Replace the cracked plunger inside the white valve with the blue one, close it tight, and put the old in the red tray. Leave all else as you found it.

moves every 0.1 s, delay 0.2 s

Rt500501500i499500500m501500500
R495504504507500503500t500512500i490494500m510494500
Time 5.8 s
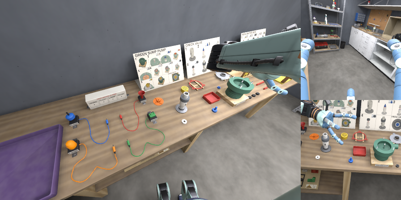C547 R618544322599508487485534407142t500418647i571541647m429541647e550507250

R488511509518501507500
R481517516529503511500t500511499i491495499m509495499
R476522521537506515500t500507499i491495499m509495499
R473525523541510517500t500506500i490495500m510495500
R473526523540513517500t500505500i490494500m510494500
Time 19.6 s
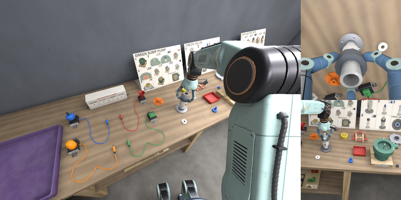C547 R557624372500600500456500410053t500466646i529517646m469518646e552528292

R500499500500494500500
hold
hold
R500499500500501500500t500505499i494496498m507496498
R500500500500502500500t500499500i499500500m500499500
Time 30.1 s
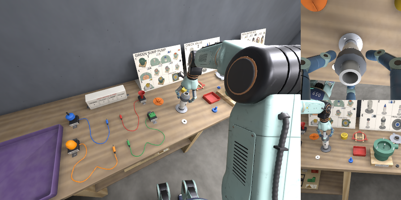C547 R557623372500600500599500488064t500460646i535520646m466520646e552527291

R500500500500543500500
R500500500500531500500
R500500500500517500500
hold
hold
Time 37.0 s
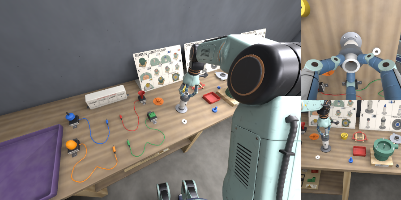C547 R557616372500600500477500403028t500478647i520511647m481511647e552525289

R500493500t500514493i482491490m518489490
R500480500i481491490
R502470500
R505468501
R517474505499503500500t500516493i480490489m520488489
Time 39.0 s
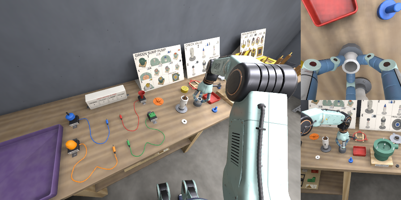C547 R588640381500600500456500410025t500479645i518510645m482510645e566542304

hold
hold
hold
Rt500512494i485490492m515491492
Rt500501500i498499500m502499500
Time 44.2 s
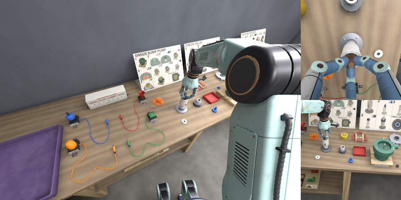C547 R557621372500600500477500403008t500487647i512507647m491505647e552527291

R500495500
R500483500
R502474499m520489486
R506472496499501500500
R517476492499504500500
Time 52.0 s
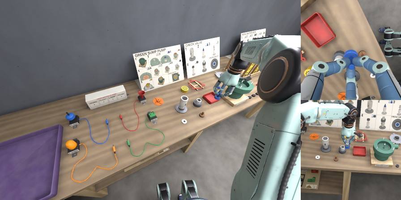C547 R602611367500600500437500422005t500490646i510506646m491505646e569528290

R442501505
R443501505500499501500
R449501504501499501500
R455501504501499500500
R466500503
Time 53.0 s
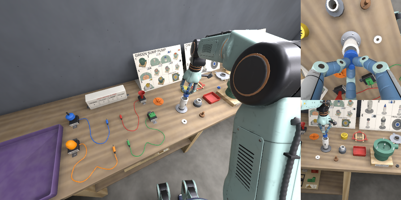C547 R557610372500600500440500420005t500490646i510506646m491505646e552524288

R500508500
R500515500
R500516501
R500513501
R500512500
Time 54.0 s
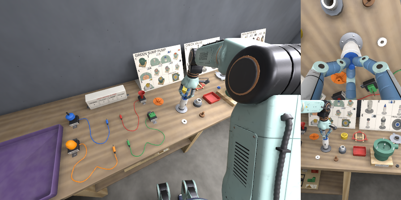C547 R557621372500600500440500420005t500490646i510506646m491505646e552526290

hold
Rt500511494i484491490m516492490
Rt500499500i499500500m501500500
Rt500498500i502501500m498501500
Rt500496500i503502500m497502500
Rt500490499i508505499m490506499
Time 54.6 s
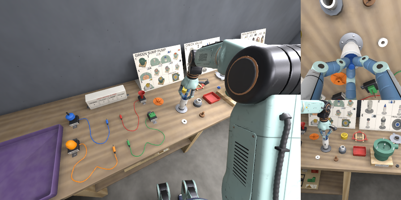C547 R557622372500600500440500420007t500489646i511506647m491505647e552527291

Rt500479500i518511499m480512499
Rt500483501i515508500m484509500
Rt500490501i509505501m490506501
hold
hold
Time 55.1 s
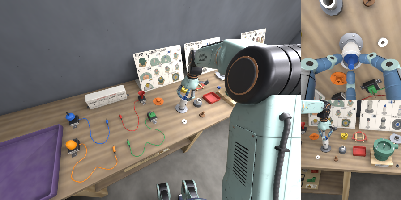C547 R557622372500600500440500420042t500470646i525515646m475514646e552527291

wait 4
R500491500
R501476500
R515471504500497500500
R537479511499491500500
R552494517499487500500
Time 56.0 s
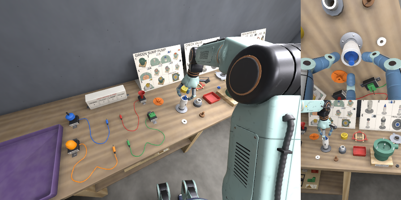C547 R557617372500600500440500420048t500468647i528516647m472516647e552526289

R557509519500485500500
R548522515500489500500
R536534511
R523537508501501499500
R513531505501502499500
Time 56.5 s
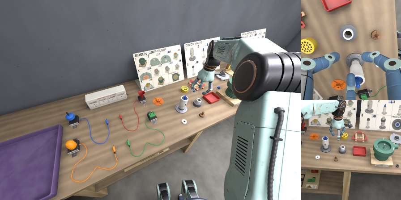C547 R581616379499600499457499410048t500468647i528516647m472516647e562533297

R506520501
R502509500
hold
hold
R500509501
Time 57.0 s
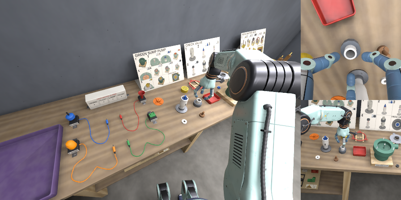C547 R589629381500600500456500410048t500468647i528516647m472516647e566539302

R500519501
R500522501
R500520500
R500518500
R500515500
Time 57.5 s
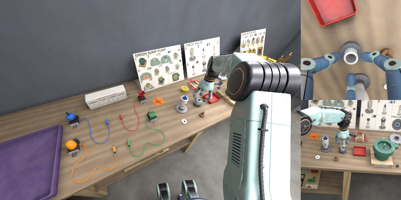C547 R589636382500600500456500410048t500468647i528516647m472516647e566541304

R500509500
hold
hold
Rt500506500i494497500m506496500
Rt500512500i489494500m511493500
Rt500512500i488493500m511493500
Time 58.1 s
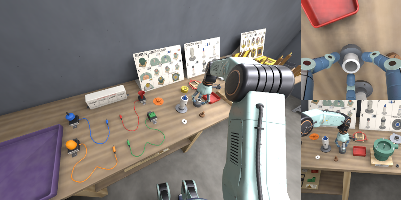C547 R589642382500600500456500410048t500468647i528516647m472516647e566543305

Rt500503499i495497498m505497498
Rt500510496i486492493m514492493
Rt500519490i476486485m524487485
R500497500t500524487i471484481m529484481
R500483500
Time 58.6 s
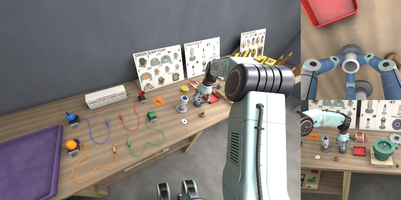C547 R589642382500600500456500410028t500478646i519510647m480510646e566543305

R500466500i471484480
R500450499
R499441499t500522489
R493440497
R483444494499501500500
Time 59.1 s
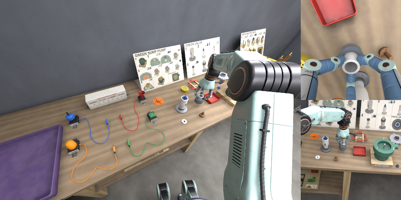C547 R589628382500600500456500410025t500480645i518511646m481511646e566539302

R466460489499506500500
R452478485499511500500
R447491483499511500500
R452498484500509500500
R462501487500506501500
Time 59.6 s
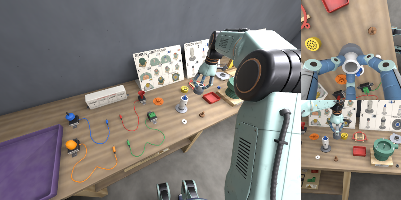C547 R575604377500600500449500414025t500480645i518511646m481510646e559529293

R474501492500504501500
R486501496
hold
hold
hold
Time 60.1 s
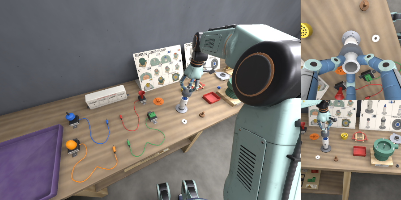C547 R557604372500600500440500420025t500480645i518511646m481510646e552523287

R501510500
R501520501
R501522501
R500518500500499500500
R500513499500494500500
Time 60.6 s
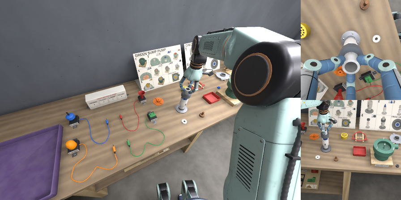C547 R557608372500600500440500420025t500480645i518511646m481510646e552524288

R500508500500489500500
R500504500500487500500
R500503500500487500500
R500503500500486500500i472482481m529484481
R500504500500486500500
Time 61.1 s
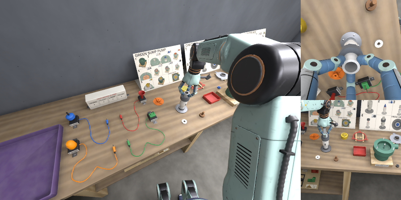C547 R557615372500600500451500413025t500480645i518511646m481510646e552525289

R500503500500486500500
R500502500500487500500
R500501500500492500500
hold
hold
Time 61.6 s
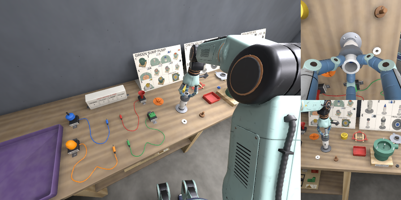C547 R557616372500600500475500403025t500480645i518510646m482511646e552526290

R500501500t500517492i477487486m522487487
Rt500506498i492495497m508495497
Rt500499500i501500500m499500500
Rt500497500i503501500m498502500
Rt500495500i504502500m496502500
Rt500482500i516509500m485509500
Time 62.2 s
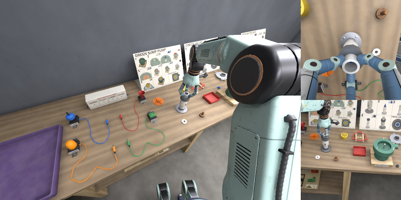C547 R557616372500600500477500403027t500479646i519511647m481511646e552526290

Rt500482500i516510500m484509500
Rt500487500i512508500m488507500
Ri505503500
hold
hold
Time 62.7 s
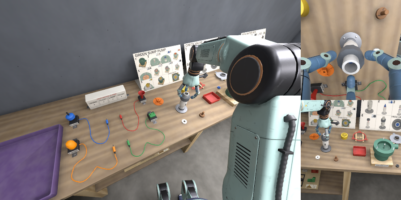C547 R557616372500600500477500403063t500460646i534520647m466520647e552526290

R500501500
R500504500
R500508500
R499512500
R499512500
R500510500
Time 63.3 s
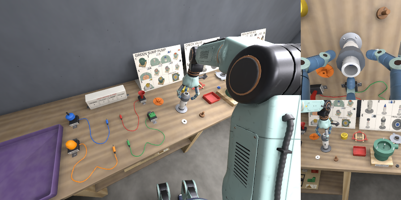C547 R557619372500600500477500403066t500459646i536520647m464521646e552526290

hold
R500501500
hold
hold
R500500500500501500500t500504500i495498500m504498500
hold
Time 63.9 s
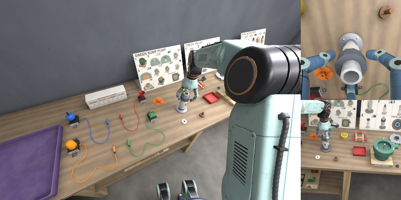C547 R557622372500600500477500403066t500459646i536520647m464521646e552527291

Rt500504500i495498500m504498500
R500500500500501500500t500504500i496497500m504497500
R500500500500503500500t500504500i497498500m504498500
R500500500500506500500t500504499i493496498m507496498
R500500500500512500500t500511497i483491494m516491495
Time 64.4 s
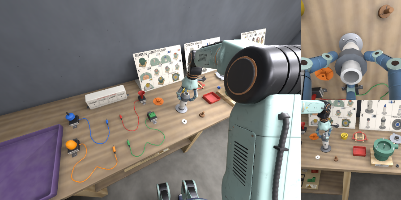C547 R557622372500600500476500403057t500464646i531518647m468519647e552527291

R500500500500520500500t500517494i476487489m522486490
R500500501500534500500t500515495i478488491m520487492
R500500501500546500500t500514496i480489492m518489493
R500500501500550500500t500513496i481490493
R500500501500553500500t500512496i482490493m517489493
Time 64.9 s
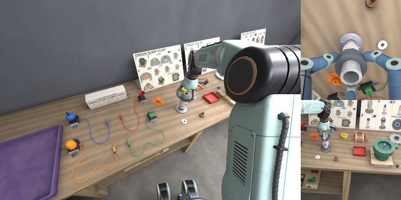C547 R557622372500600500438500421052t500466646i530517646m470518646e552527291

R500500501500553500500m516490494
R500500501500552500500t500512497i482491494
R500500501500553500500
R500500501500553500500
R500500501500552500500m515490494
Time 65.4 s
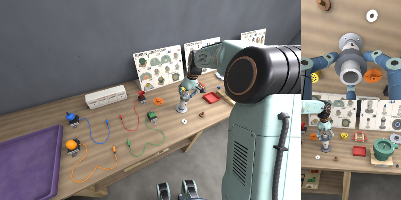C547 R557623372500600500400500508052t500466646i530517646m471518646e552527292

R500500501500553500500
R500500501500553500500
R500500501500553500500t500511497i483492494m514491495
R500500501500553500500
R501500500500552500500
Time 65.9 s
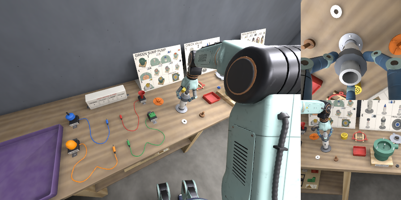C547 R557623372500600500451500587052t500465646i530516646m470517646e552527292

R501500500500552500500
R500500500500553500500
R500500500500553500500
R500500500500552500500
R500500500500552499500
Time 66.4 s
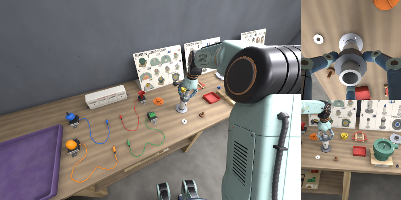C547 R557623372500600500546501589052t500465646i530517646m470517646e552527292

R500500500500553499500
R500500500501553500500
R500500500501553500500
R500500500500553500500
R500500500500553500500
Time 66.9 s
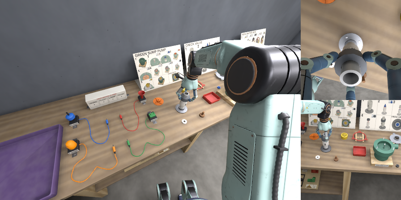C547 R557623372500600500599500511052t500465646i529517646m470517646e552527291

R500500500500552500500
R500500500500552500500
R500500501500553500500
R500500501500550500500
R500500500500542500500
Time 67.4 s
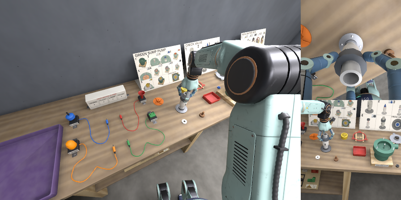C547 R557623372500600500564500423052t500465646i529517646m470517646e552527291

R500500500500531500500i485492495
R500500501500518500500
hold
hold
Rt500508498i489494497m511493497
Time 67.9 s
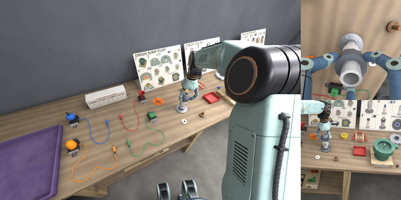C547 R557623372500600500511500401052t500466646i529517646m470517646e552527291

R500500500500497500500t500503499i496498499m504498499
R500500500500495500500t500499500i501500500m499500500
R500500500500493500500t500497500i503501500m498502500
R500500500500488500500t500496500i504502500m497502500
R500500500500481500500
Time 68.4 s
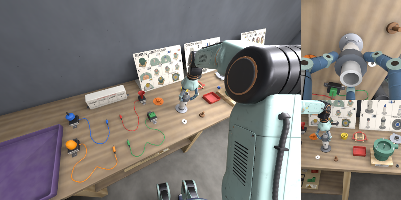C547 R557623372500600500516500401055t500465646i530518646m468518646e552527291

R500500500500467499500i503501500
R500500500500454499500t500498500
R499500500500448500500
R500500500500447500500
R500500500500448500500
